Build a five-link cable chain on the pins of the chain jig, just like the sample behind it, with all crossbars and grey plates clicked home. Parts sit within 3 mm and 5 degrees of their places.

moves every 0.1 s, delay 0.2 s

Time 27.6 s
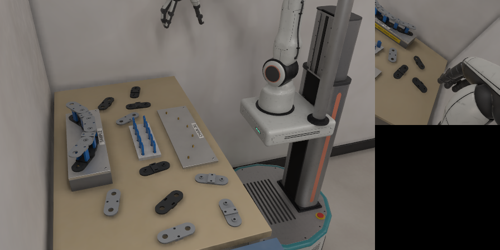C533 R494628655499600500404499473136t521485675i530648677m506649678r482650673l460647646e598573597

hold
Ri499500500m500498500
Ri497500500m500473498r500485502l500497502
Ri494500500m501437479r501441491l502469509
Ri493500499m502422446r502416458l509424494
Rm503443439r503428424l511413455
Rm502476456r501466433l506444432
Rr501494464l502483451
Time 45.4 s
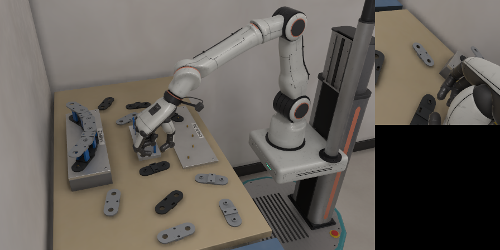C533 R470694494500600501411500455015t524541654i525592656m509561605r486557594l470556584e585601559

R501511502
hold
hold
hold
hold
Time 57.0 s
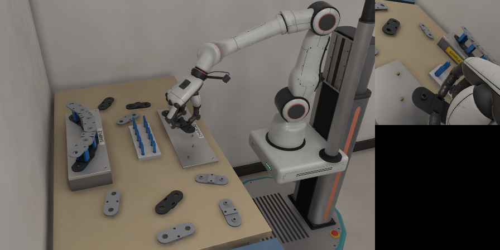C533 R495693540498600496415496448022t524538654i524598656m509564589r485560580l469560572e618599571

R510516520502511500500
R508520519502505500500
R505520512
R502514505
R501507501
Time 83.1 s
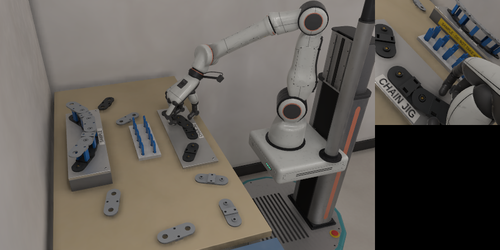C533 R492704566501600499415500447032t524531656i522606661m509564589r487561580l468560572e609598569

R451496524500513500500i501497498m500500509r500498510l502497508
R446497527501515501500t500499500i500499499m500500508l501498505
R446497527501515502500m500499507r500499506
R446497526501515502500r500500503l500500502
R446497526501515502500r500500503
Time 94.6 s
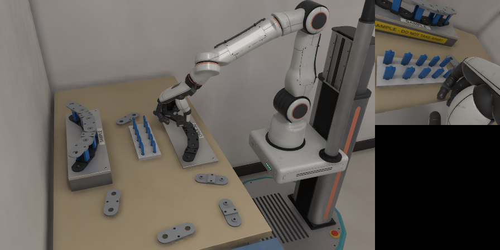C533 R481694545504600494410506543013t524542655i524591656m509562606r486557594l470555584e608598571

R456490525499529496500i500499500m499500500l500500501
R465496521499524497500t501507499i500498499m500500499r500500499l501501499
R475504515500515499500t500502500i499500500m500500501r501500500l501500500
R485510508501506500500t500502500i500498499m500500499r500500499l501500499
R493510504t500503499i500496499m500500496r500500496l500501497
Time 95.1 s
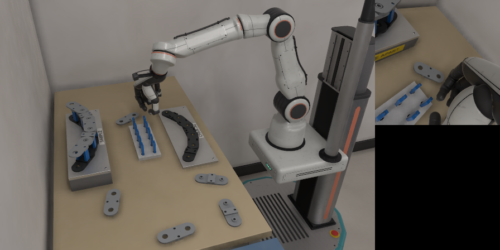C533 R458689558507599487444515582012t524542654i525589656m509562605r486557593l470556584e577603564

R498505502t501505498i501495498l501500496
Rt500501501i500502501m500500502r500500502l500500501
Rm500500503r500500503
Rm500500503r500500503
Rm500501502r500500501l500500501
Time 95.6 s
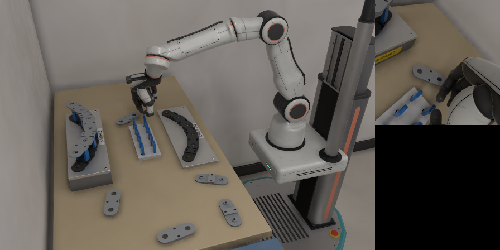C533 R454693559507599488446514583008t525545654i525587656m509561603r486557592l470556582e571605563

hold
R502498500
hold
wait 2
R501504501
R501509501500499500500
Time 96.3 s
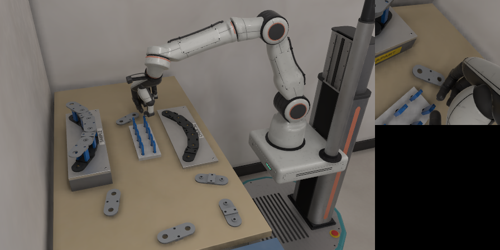C533 R455692559507599488446514583011t524544655i525590657m509562606r486557594l470555584e572605563

R501512500
R501510500
R501505501
R501501501
hold
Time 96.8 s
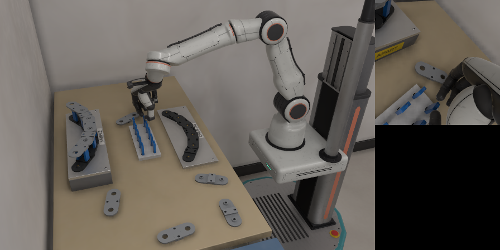C533 R455698559507599488446514583011t524544655i525590657m509562606r486557594l470555584e571605563

Rt500504500i500497500
Rt500506500i500495500
Ri500495500
Rt500499500i501495500
Rt500499499i500498499m500500499
Rt501503497i501496497m500500496r500501497l501500497
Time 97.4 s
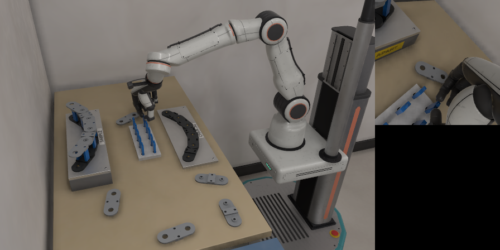C533 R455698559507599488446514583005t524548655i525587657m509562606r486557594l470555584e571605563

Rt501508496i501495496m500499495r500500496l501501496
Rm500500495r500500496
R501498500i501495498m500500495r500500496l501501496
R501494501m500500496r500500496
R501490501t501506498m500500496r500500496l501501497
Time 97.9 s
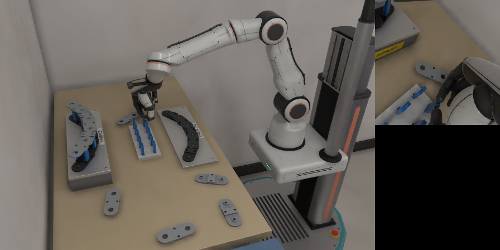C533 R455698559507599488446514583003t524548653i526584655m509562601r486557590l470556581e571605563

R500489501i500494498m500500496r500501496l500501497
R501490500t501507498m500500496r500501496l500501497
R501494500m500500496r499501496l500501497
Ri501493498m500501496r499501496l500501497
hold
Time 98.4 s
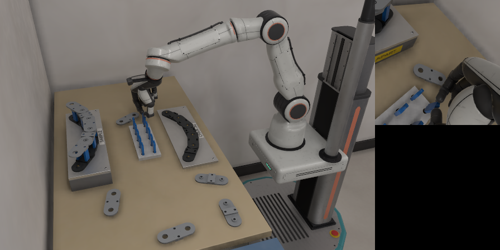C533 R455694559507599488446514583003t524548654i525584656m509562594r486558584l470558576e572605563

hold
R506494504500498499500t501508497m500501498r500502499l500501499
R512491509500496499500
R522491517500493499500
R531494523500489498500
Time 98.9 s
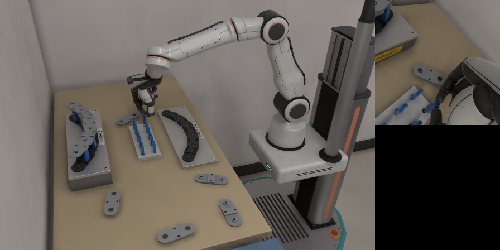C533 R456693560508599488445514582004t524548655i525583657m509563590r486559580l469559573e573604563

R539495530500486498500
R544495533500484498500
R542497531500484497500
R535500526501485497500
R524506518501491498500
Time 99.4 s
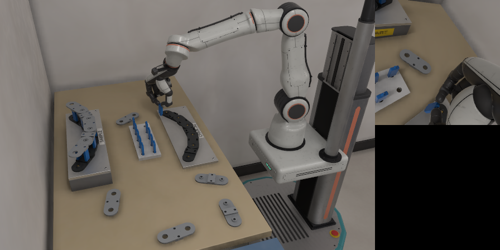C533 R473689573513599491428516568004t524549655i525584657m509564589r486560580l469560572e593599569

R513509509
R506507504500500499500
hold
hold
hold
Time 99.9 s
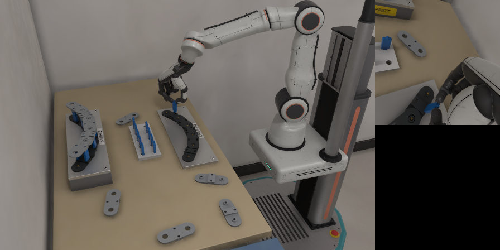C533 R485692582516598493419517556004t524549655i525584657m509564589r486560580l469560572e604598570

hold
hold
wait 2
R500502500
R499504500500501500500
R499505500
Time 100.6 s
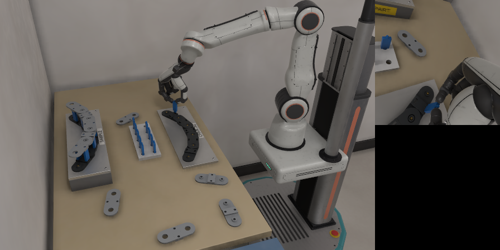C533 R485692582517598493420518557004t524549655i525584657m509564588r486560580l469560572e604598570

R500504500
R501504500
R501503500
hold
R500501500
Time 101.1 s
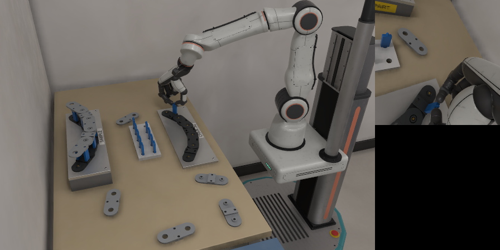C533 R485695582517598493420518557004t524549655i525584657m509564589r486560580l469560572e603598570

hold
hold
R501503500t503509496i502492496r499501499
R501506500t503510495i502491495
R502508500500501500500
R502510500t502511496
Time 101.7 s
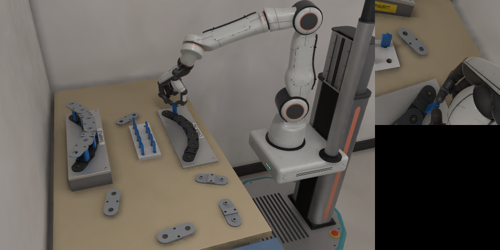C533 R485695582517598493420518557004t524549655i525584657m509564589r486560580l469560572e603598570

R502510500
R502508500
R501504500
R500500500t501508498i501493498
R500499500t500503499i500497499
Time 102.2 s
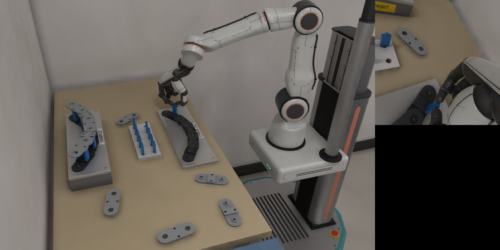C533 R485696582516598493420517558005t524548653i526583656m509564589r485561579l469560572e603598570

Rt500499499i500500499
Rt500498499i500501499
Rt500497499i500502499
Rt500497500i500503500
Rt501498500i500503500m500500501r500500501l500500501
Rt500499501i499503501m500499508r501496504l500500504
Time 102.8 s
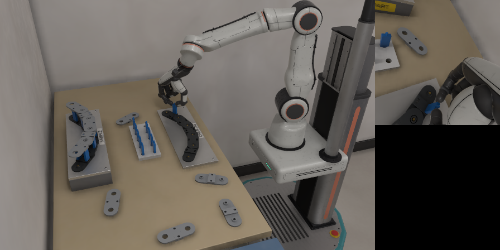C533 R485696582517598493420518558007t524546653i526585655m509564588r485561579l469560572e602598570

Rt500499501i499502501m500497510r500497509l501497507
Ri499502501m500499512r500498507l502496508
Rm500500508r500500504l501498505
Rm500501506r500500503
Rr500500503l500500502
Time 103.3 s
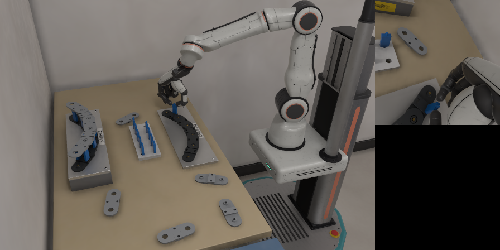C533 R485696582517598493420518558010t524544654i525589657m509561600r486557588l469556580e602598570

R501498500m500500502l500500502
R501493500r500500503l500500502
R499487499r500500503l501500502
R491484495500503500500r500500503l501499501
R482485489500505501500m500500501l501499501
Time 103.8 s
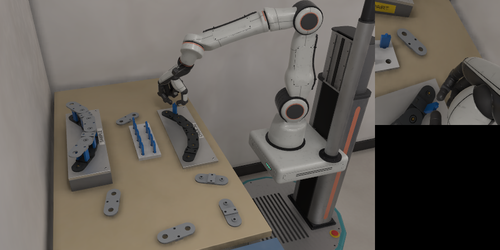C533 R485694582517598493420517558011t524544654i525590657m509562605r486557592l469557583e603598570

R470490481500508501500
R462494475500510501500
R457497472500511502500
R457497472500512502500
R458498473499513502500
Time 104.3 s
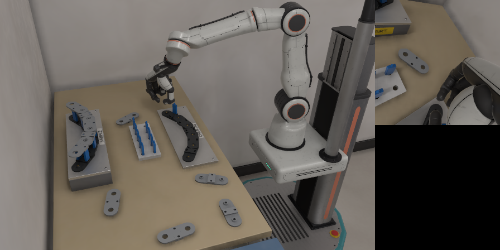C533 R469688572514599491429516569011t524544654i525590657m509561605r486557594l470556584e591599569

R459499474499512503500
R466504478500509503500
R474509483500507502500
R484513490
R492512495499501501500
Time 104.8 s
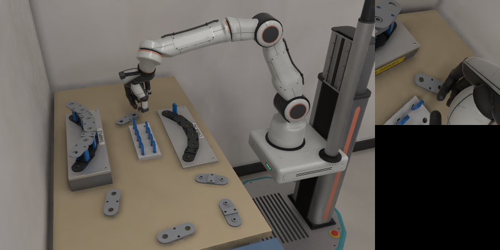C533 R448688558509599489445514582011t524544654i525590657m509561605r486557594l470556584e567607562

R498507499
hold
hold
hold
hold
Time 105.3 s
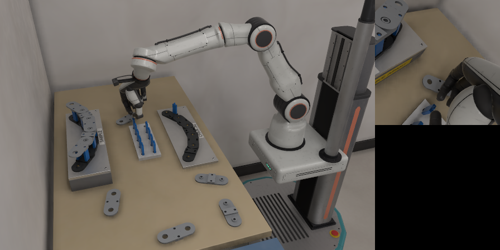C533 R444693556508599488447514584011t524544654i525590657m509561605r486557594l470556584e561610560

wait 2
R501498501
hold
R501499501
hold
R501500500
R501504500500499501500
R502509500
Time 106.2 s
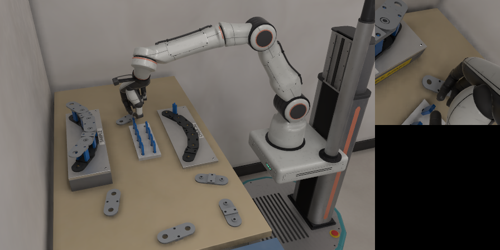C533 R444693556507599488447514583011t524544654i525590657m509561605r486557594l470556584e561610560

R502510500500499500500
R501509500
R500505501
R501502501
hold
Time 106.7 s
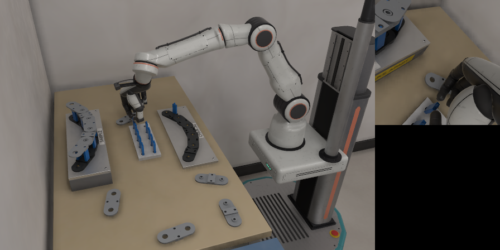C533 R444697556507599488446514583011t524544654i525590657m509561605r486557594l470556584e561610560

R501499500t500502501i500497500
Rt501505501i501495500
Ri501495500
Rt500504500i501495500
Rt500499499i500499499
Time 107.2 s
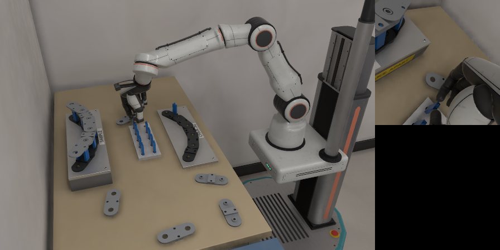C533 R444698556507599488446514583006t524547655i525587657m509561605r486557594l470556584e561610560

Rt500501498i500497498m500500498r500500498l500500499
Rt501504497i501495497m500499495r500500496l501500496
Rt501506497i501494497r500500496
R501498501t501504498i501496498m500500495r500500496l501501496
R501495501t501506498i501495498m500500495r500500496l501501496
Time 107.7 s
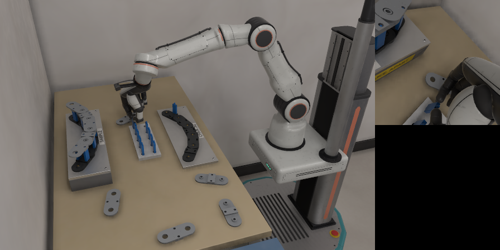C533 R444697556507599488446514583004t525548654i526584656m509561602r486557591l470556582e561610560

R501491501i501494498r500500496
R501488500t501507498m500500496r500501496l500501497
R500489500m500500496r500501496l500501497
R500493500t501508497i501493497m500500496r500501496l500501497
Rm500501496r500501496l500501497
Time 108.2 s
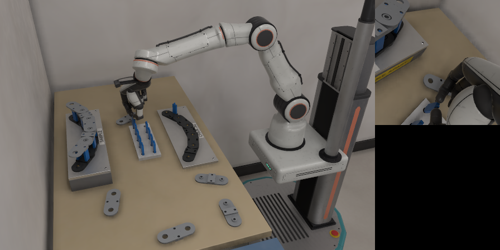C533 R444694556507599488446514583003t525548654i526583656m509561595r486557585l470557577e562609561

hold
Rm500502498r499502498l500501498
R502499501
R505496503500499500500m500502498r499502499
R510492506500497500500
R518492510500495499500
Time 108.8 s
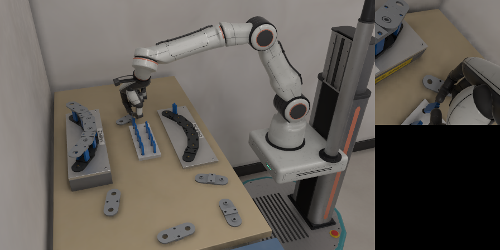C533 R444693556507599488446514583004t524548654i526583656m509563590r486559580l469559573e562609561

R526494515500492498500
R535496520500490498500
R541496523500489498500
R543495524501487497500
R542495523501487497500
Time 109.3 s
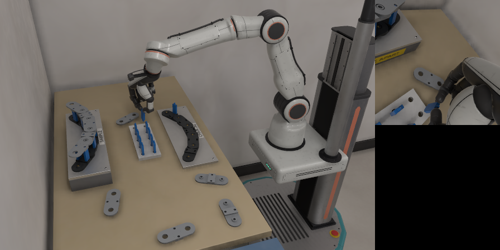C533 R456690563511599489436515576005t524548654i526583656m509564589r486560580l469559572e575603565

R537499520501489497500
R529502517501491497500
R519506511501494497500
R511508506
R504506502
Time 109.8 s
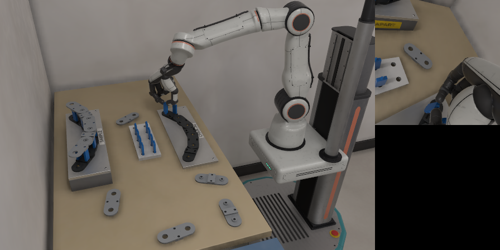C533 R477690574517598494421517560005t524548654i526583656m509564589r486560580l469559572e596599569

R501502501
hold
hold
R500501500500501500500
R500504500500502500500
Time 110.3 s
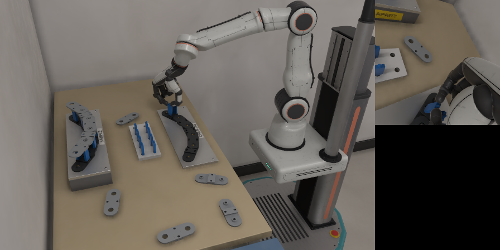C533 R480692576518598495421518558005t524548654i526583656m509564589r486560580l469559572e598598570

R500505500
R500504500
R501504500
R501504500
hold
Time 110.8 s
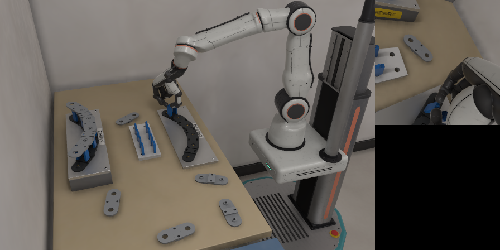C533 R480694576518598494422518560005t524548654i526583656m509564589r486560580l469559572e597598569

hold
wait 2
R501503500t502510496i501491496r500501499
R501505500500501500500
R502508500
R502510501500501500500
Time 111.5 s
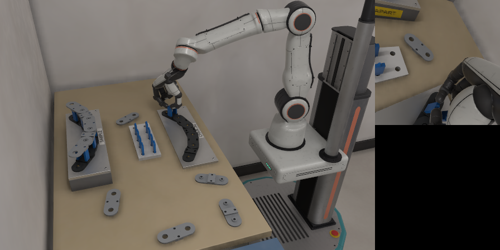C533 R480695576518598494422518560005t524548654i525583656m509564589r486560580l469559572e596598569

hold
R502508500
R502504500
R501500500t501508497i501493497
R501499500t500503499i500497499
Rt500499500i500500499
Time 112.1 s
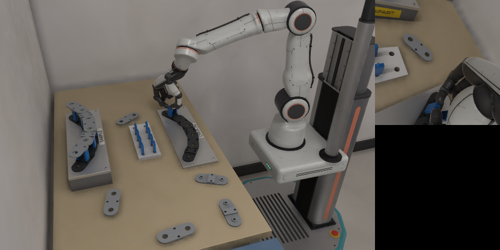C533 R480696576517598494422517560005t524548654i526583656m509564589r486561579l469559572e596598569

Rt500498500i500501500
Rt500497500i500502500
Rt500496500i500503500
Rt500498500
Rm500500501r500500501l500500501
Ri499502500m500499507r500496504l500499502
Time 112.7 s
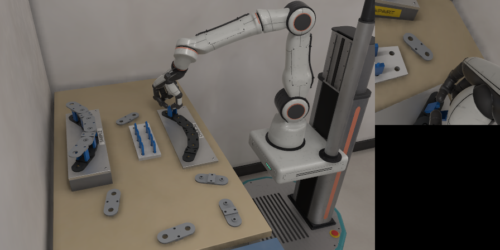C533 R480696576518598494422518561010t524544654i525586656m509564589r486561579l469559572e596598569

Ri499502500m500499508r500497509l501497508
Ri499502501m500499508r500499506l501498505
Rm499500508r500500504l501497505
Rt501500501m500500503r500500503l501498504
Rm500500503
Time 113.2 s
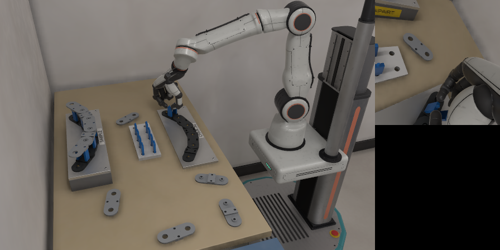C533 R480695576518598494422518561011t524544654i525589656m509563597r486558587l469557578e596598569

Rm500500503r500500503
R500499500r500500503l500500502
R500493500m500500503r500500503l500501502
R500487499m500500502r500500503
R495484493500503501500m500499502l501501501
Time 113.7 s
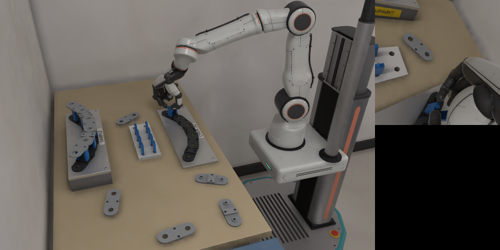C533 R480695576518598494422518561011t525544655i525589657m509563603r486557592l470554583e596598569

R488486485499506501500
R480491474499509501500
R474497466499512502500
R471500463500514503500
R472500463499514503500
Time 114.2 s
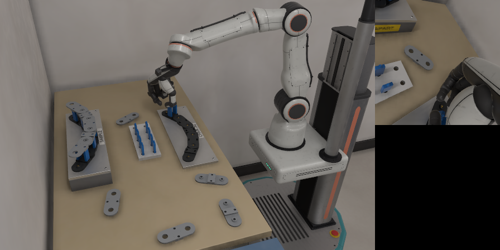C533 R473689567515598491429517569010t525544655i525589657m509561605r486557594l470555584e592599568

R476502468499512503500
R481505475499510503500
R489508485499506502500
R495509493
R498505497
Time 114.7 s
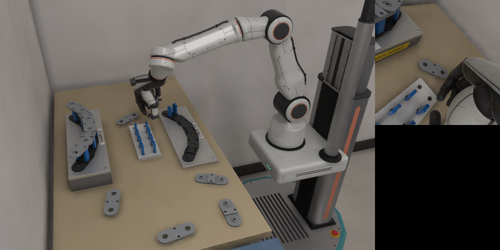C533 R459690550508599488446514583010t525544655i525589657m509561605r486557594l470555584e575604561

hold
hold
hold
R501504502500499500500
R502509502500498500500
R502511501
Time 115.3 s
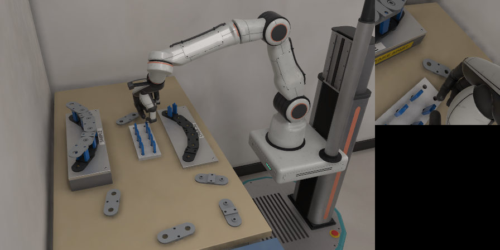C533 R458693548507599488447514584010t525544655i525589657m509561605r486557594l470555584e572605560

R501509501
R501505501
hold
hold
Rt500503500i501497500
